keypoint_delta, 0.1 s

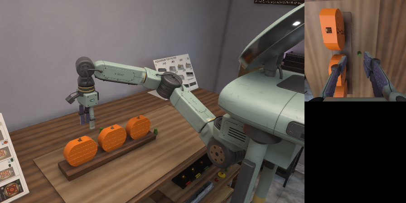R -246 492 839, 0 100 0, -68 0 73, 46. Base. Camera 654, 2 41 91, 100 -6 0

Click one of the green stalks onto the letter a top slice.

R503550529500501502500501501 B500500500
